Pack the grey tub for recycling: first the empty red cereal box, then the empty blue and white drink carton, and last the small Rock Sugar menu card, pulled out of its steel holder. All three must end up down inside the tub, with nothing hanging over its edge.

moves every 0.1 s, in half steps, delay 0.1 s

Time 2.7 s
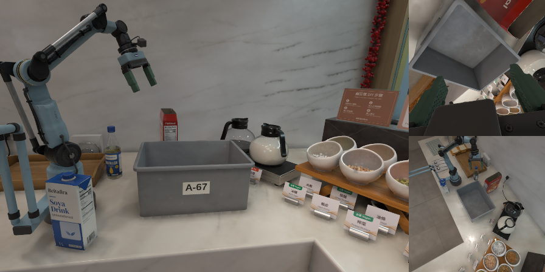C515 R443514474540591501542480589094

hold
R503502505503504503500
R508506515508508506500
R516512531516518513500
R522518548524528521500
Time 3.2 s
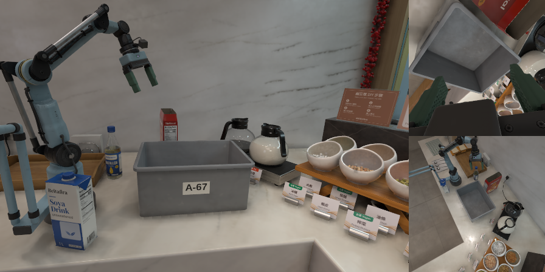C515 R444515476538593503545479587094

R531524564530538530500
R536528578534544535500
R540530585535548541500
R540532585532548544500
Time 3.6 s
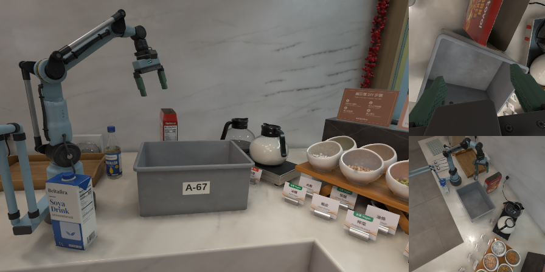C515 R450519488521597514570475567094

R538540585528548545500
R536548586524546546500
R528558578518538539500
R518566563512528530500
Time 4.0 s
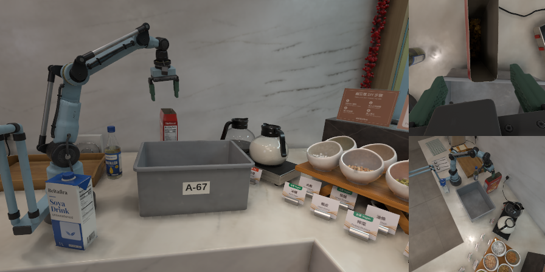C515 R458527505498596528592490537094

R507560546506516517500
R503546528504508509500
R500528515
hold
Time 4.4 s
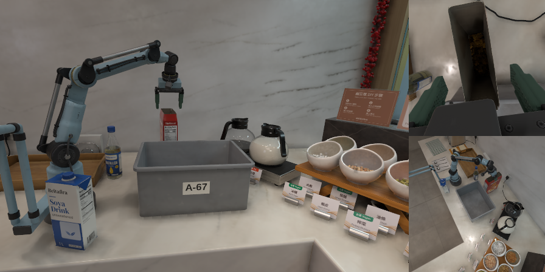C515 R459538513491594533596500527094

hold
hold
R497514505
R495532512500500500497
R493558520
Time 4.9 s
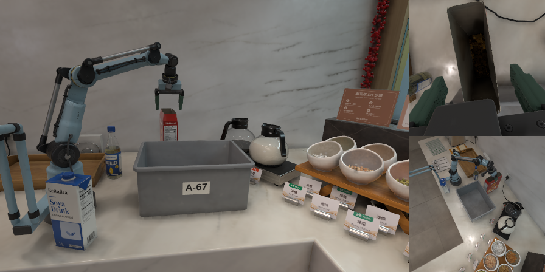C515 R459539514491594533596500527094

R492576527
R490578527
R493564522500500500497
R495542514
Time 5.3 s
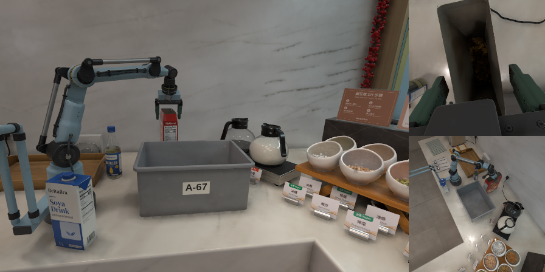C515 R457552518491594533596500527091

R498522509498500500497
R499510504
R500504502500500500497
hold
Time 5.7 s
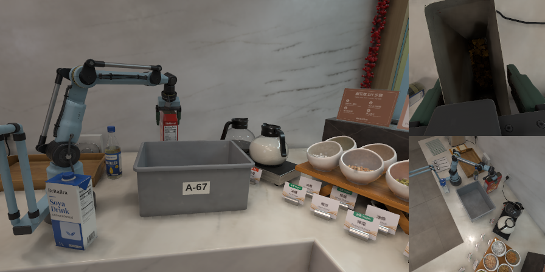C515 R457558520490594533596500527085

R500498498500500500497
hold
R500500500500500500497
R500500500
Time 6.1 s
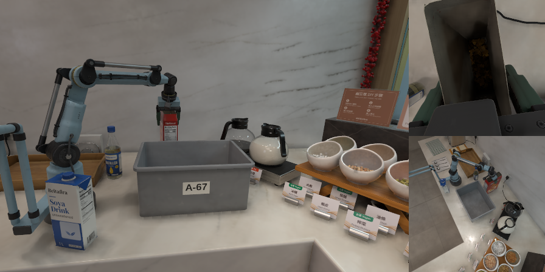C515 R457558520490594533596500527079

R500500500500500500497
hold
R500500500500500500497
hold
hold
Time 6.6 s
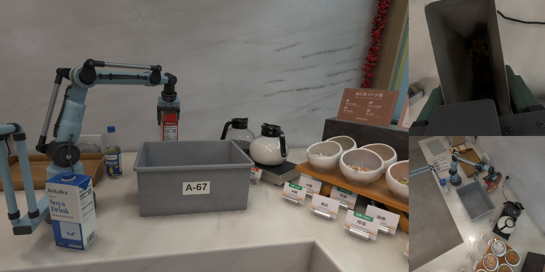C515 R457558520490594533596500527072

hold
R500482500
R500460500
R499428502501502498500
R497404505503508497500
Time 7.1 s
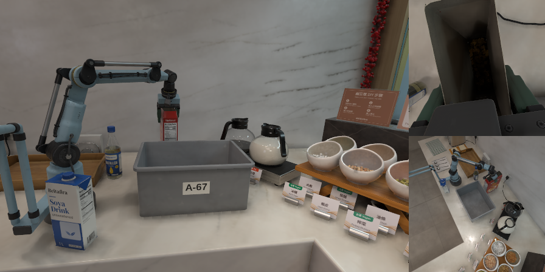C515 R457554520490594533596500527072

R493386506507514494500
R492380500511522493500
R490376494513528493500
R490378486513534493500
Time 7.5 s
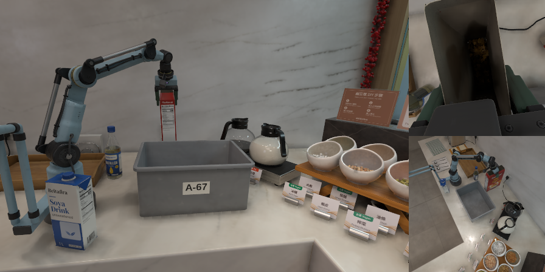C515 R456532520498592538599495517072

R492380475513540493500
R498388461513544493500
R510414440507550496500
R521444420502552500500
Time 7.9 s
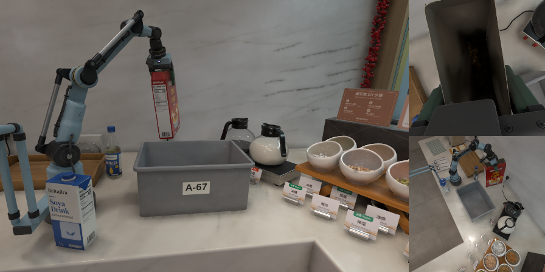C515 R454509515513589543599490490072

R526472425499546502500
R523488443497532503500
R515498469497518503500
hold
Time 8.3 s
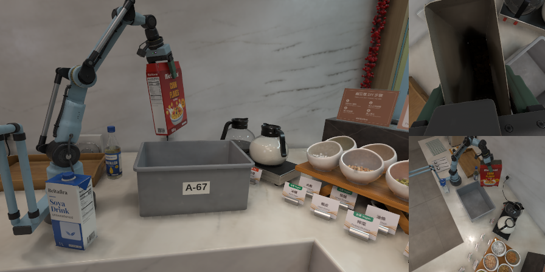C515 R459504502523590537593491463072

R501500498
hold
hold
hold
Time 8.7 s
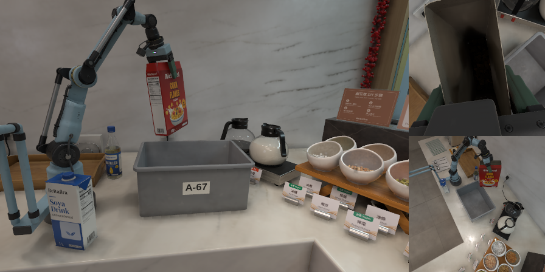C515 R459504501523590536592492462072

R507500488498506500500
R517502471498516500500
R533502444494530501500
R544502423492542502500
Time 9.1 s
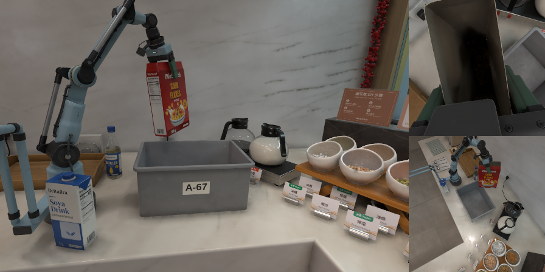C515 R461504498525591534589491456072

R551502407492552502500
R550506403494558501500
R546520406498560499500
R540536414500560498500
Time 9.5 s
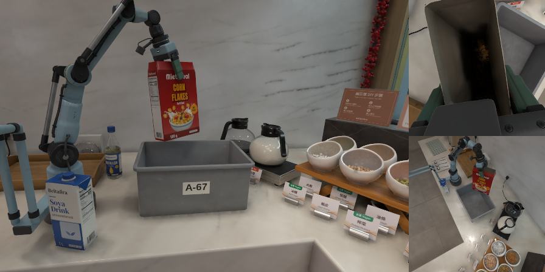C515 R471505480533592519569490428072

R527566433502558501500
R514590457507554504500
R502610477510546506500
R495614487510538506500
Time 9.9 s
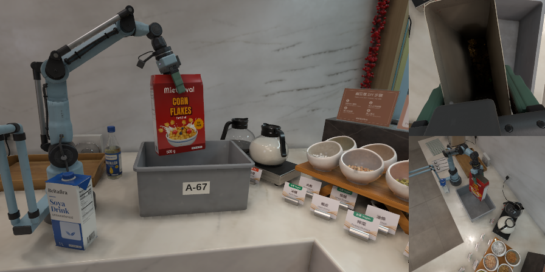C515 R476519468538592509538493408072

R488614495508530506500
R483612498506524509500
R483608498504516507500
R487596499
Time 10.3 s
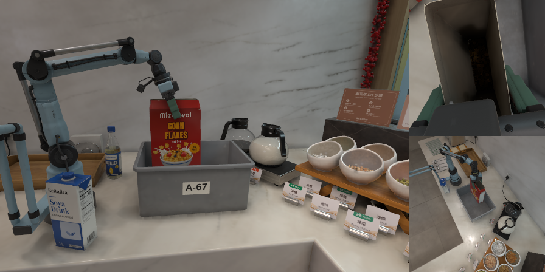C515 R473542467535593506519500402072

R494574500499502502500
R498554500
R500532500
R500520500
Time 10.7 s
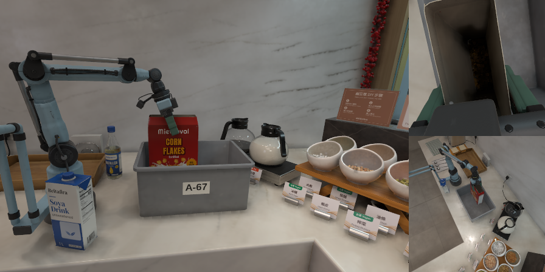C515 R472556467534594505517500401072

hold
hold
R500500500
hold
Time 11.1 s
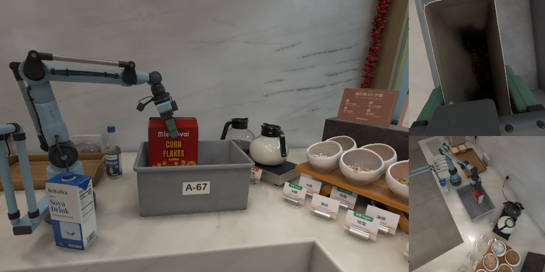C515 R472557467534594505517500401072

hold
R500500500500500500522
hold
hold
hold
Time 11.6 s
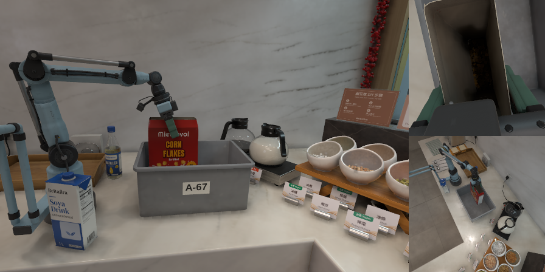C515 R472557467534594505517500401072

hold
hold
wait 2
R494484500
R487464497
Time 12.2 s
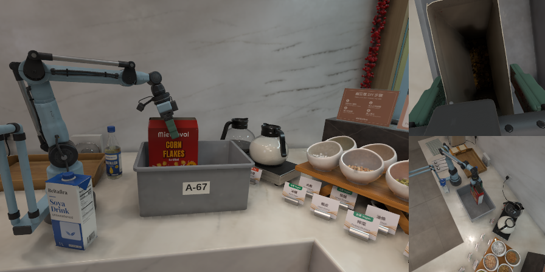C515 R472557467534594505517500401094

R476436496
R467416492502504501500
R455408478505518505500
R446414458510536508460
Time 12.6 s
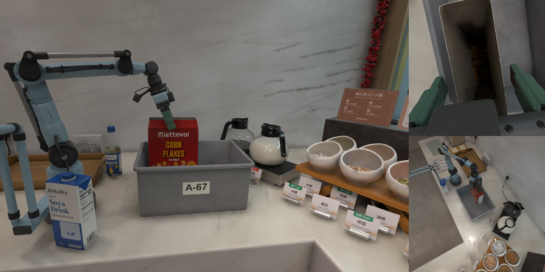C515 R468547466534594505516500401094

R441444430512556514460
R439474406514570515460
R440496392512578515500
R439502388512578514500
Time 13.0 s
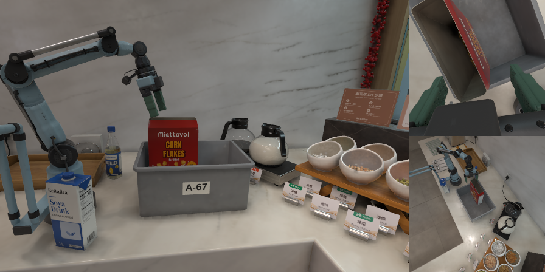C515 R457535454528596503484508402094

R439504388508580515464
R435502391505580513500
R433502391503580512500
R432504393500580508500
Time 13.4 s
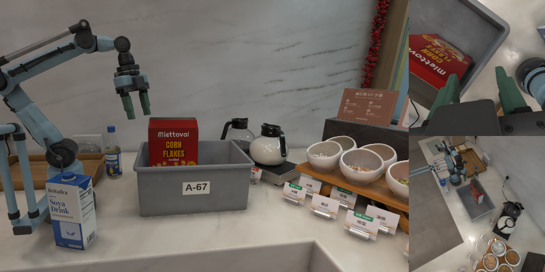C515 R445535433519598497436510424054

R432506395498582507500
R433506397496582507500
R432510402494580508500
R433518406490580509500
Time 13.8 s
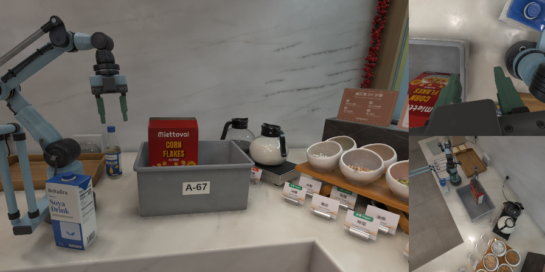C515 R432536413510599490406506468050

R434536409485580508500
R439552414484576508500
R449568422485562508500
R462576431489546507500
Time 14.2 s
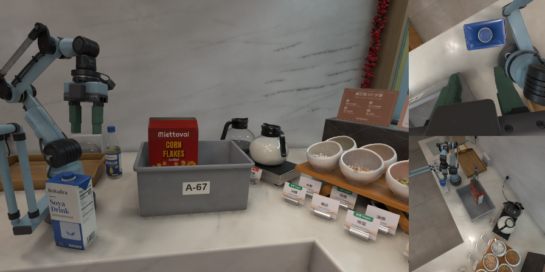C515 R420542396498598480402501519050

R477568450493528504500
R486550469495516503500
R494526485
hold
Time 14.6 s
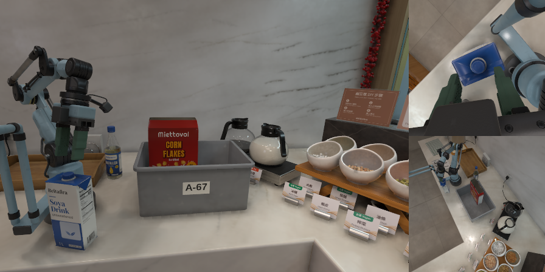C515 R414554386489597477409500541050

R500502498
hold
hold
R500508500
R500516498500500500497
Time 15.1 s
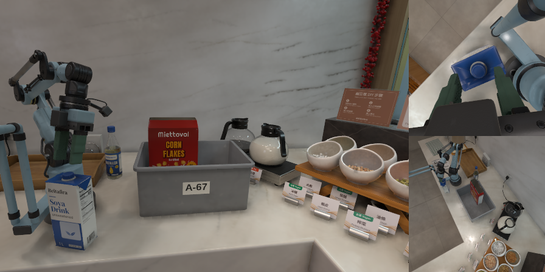C515 R414556385489597476409500542050

R497530495
R496538493
R496538493
R496532493
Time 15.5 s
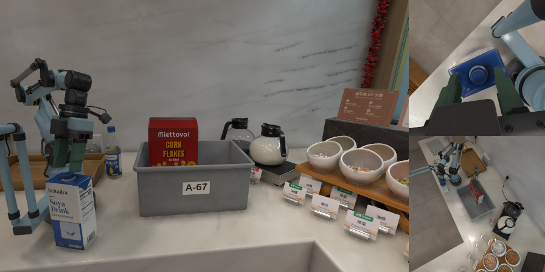C515 R413562384489597476409500542047

R499522494500500500497
R499514496
R500504498500500500497
hold
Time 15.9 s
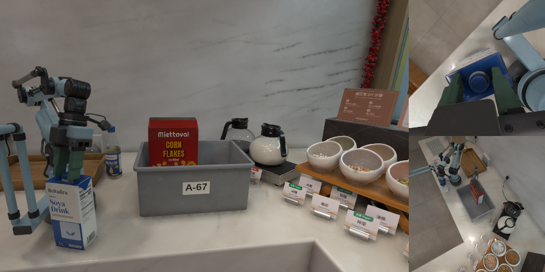C515 R413566383489597476409500542041

R500500500500500500497
hold
R500500500500500500497
hold
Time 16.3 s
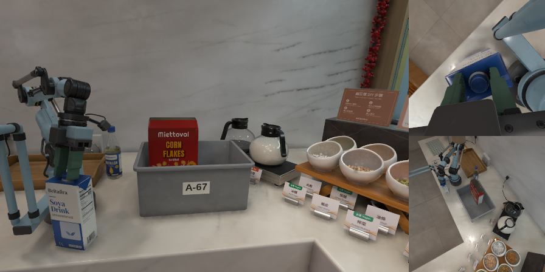C515 R413566383489597476409500542035

R500500500500500500497
hold
R500500500500500500497
hold
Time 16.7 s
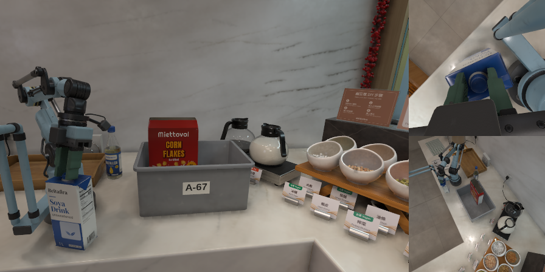C515 R413566383489597476409500542029

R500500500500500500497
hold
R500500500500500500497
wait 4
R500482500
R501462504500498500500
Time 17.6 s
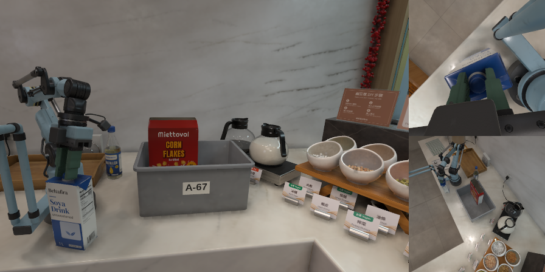C515 R413566383489597476409500542026

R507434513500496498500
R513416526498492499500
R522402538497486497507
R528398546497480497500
